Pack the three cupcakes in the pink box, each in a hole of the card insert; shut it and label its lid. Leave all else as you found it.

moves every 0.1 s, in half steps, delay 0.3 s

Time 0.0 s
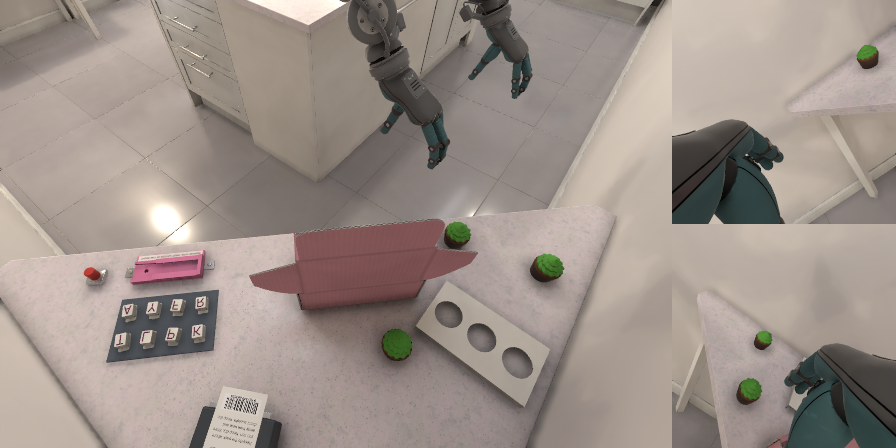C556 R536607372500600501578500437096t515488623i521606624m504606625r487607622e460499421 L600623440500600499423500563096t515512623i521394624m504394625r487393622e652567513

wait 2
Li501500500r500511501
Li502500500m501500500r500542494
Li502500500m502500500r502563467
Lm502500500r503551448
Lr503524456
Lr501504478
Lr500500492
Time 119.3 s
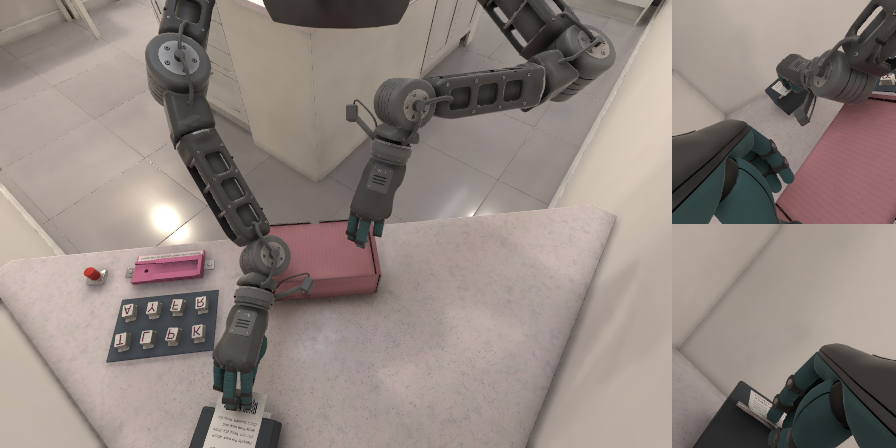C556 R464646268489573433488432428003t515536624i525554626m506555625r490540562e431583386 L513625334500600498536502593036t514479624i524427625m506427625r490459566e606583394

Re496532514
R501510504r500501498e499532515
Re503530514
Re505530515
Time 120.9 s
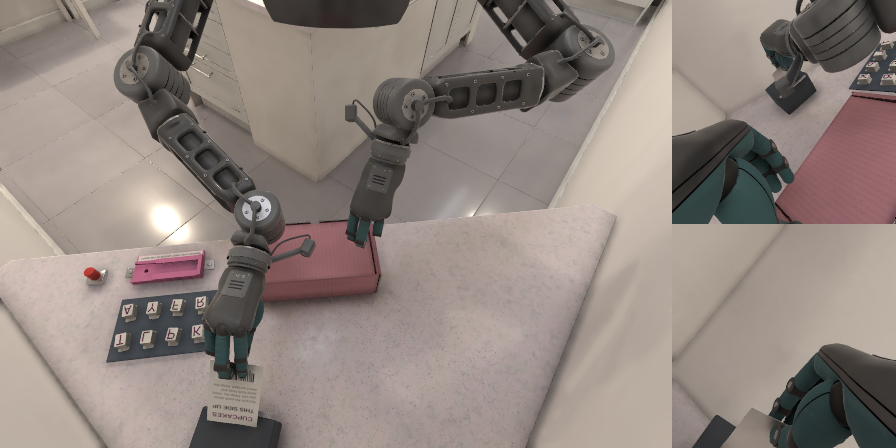C556 R465623276489573433488432428000t515539624i523550625m506553625r490543556e413591393 L512625334500600498535502593036t514479624i524427625m506427625r490459566e606583394

R511498543497464497500
R512500540497464497500e449492529
R511500538497464497500e454490527
R511500538496464495500e459494529
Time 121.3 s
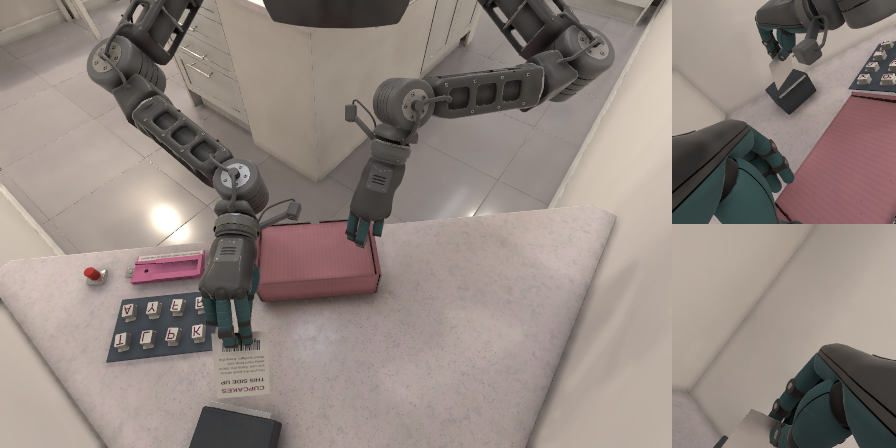C556 R467616284504572431502430428000t515539624i524549625m506553625r490543556e400590399 L512625334500600498535502593036t514479624i524427625m506427625r490459566e606583394

R512500540496462495500 L500498500
R510500541497464497500
R509500539497464497500
R511498538497464497500
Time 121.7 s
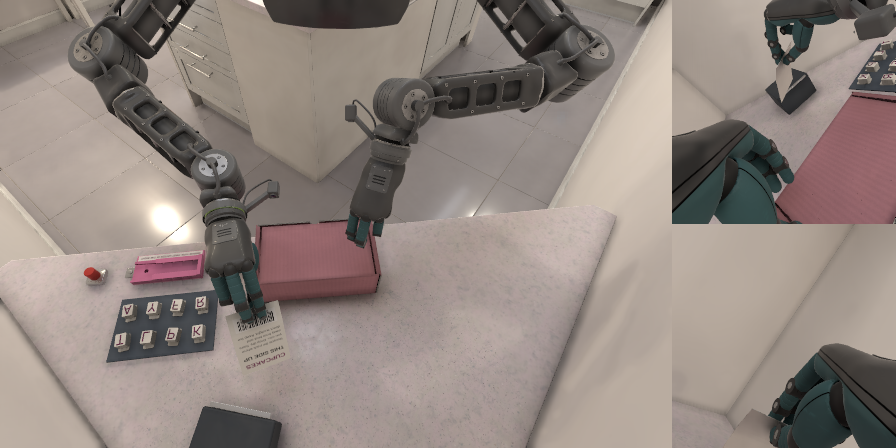C556 R471616294526569433520428434000t515539624i524549625m506553625r490543556e389588406 L512625334500600498535502593036t514479624i524427625m506427625r490459566e606583394

R513498538497464497500
R513498538497464497500
R511500538497464497500
R511498538497464497500
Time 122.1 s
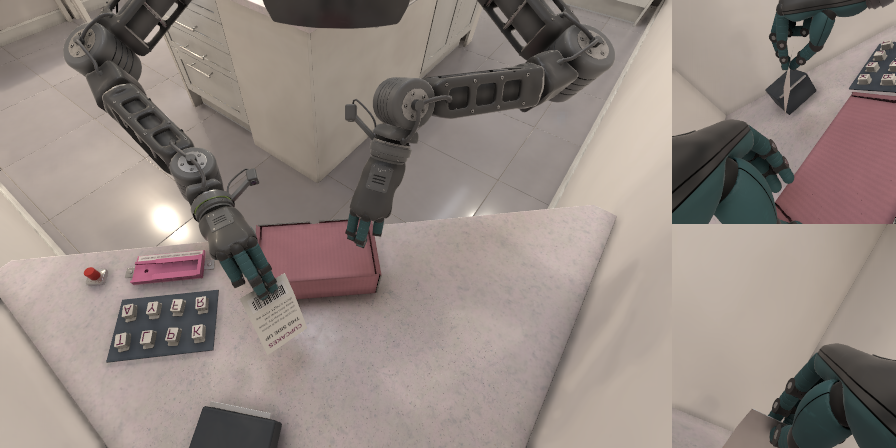C556 R474615302543567439534426442000t515539624i524549625m506553625r490543556e385590411 L512625334500600498535502593036t514479624i524427625m506427625r490459566e606583394

R511498538496464495500
R513498536496464495500
R513500538497462497500
R513500538497462497500i499497499m500496498
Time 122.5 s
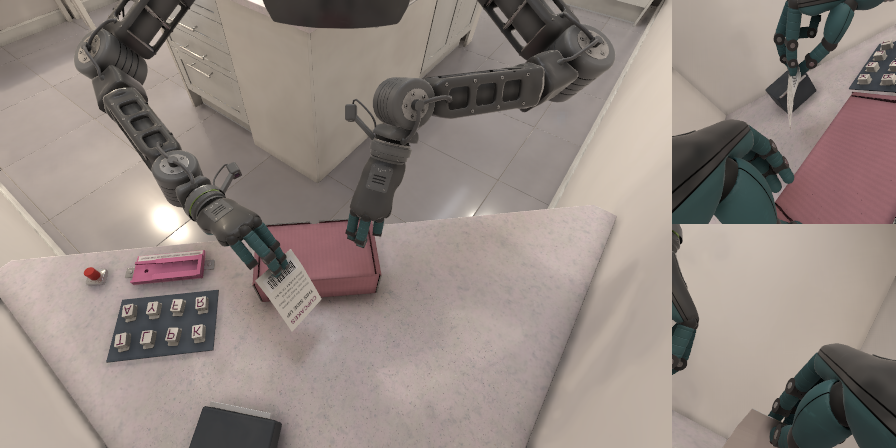C556 R477615311559564451546424455000t515539624i524549625m506553625r490543556e384595416 L512625334500600498535502593036t514479624i524427625m506427625r490459566e606583394

R513500538497464497500e516512492
R515502537497464497500
R515504537497464497500
R514504535497464497500
